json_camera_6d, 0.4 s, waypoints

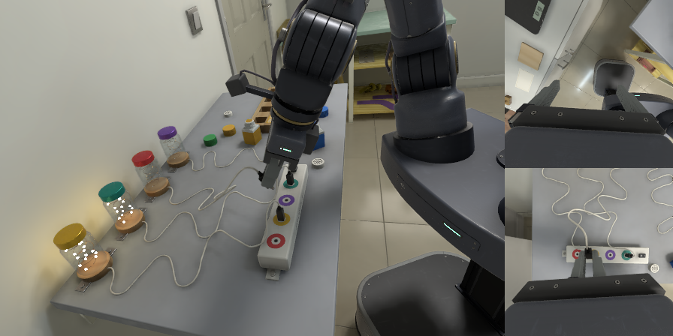R 29 14 497, -22 71 67, 16 -65 74, 12. L 238 112 154, 19 79 58, -24 -53 81, 110. Base. Camera 1296, -19 -80 -58
{"right": {"position": [0.029, 0.014, 0.497], "rotation": [-0.962, -0.269, -0.034, 0.156, -0.653, 0.741], "gripper": 0.012}, "left": {"position": [0.238, 0.112, 0.154], "rotation": [-0.951, 0.294, -0.091, -0.242, -0.532, 0.812], "gripper": 0.110}, "base": [0.000, 0.000, 0.000]}

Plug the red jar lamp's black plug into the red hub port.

{"right": {"position": [0.041, 0.083, 0.505], "rotation": [-0.847, -0.506, -0.166, 0.230, -0.629, 0.743], "gripper": 0.000}, "left": {"position": [0.239, 0.112, 0.154], "rotation": [-0.952, 0.293, -0.092, -0.242, -0.532, 0.812], "gripper": 0.110}, "base": [0.000, 0.000, 0.001]}
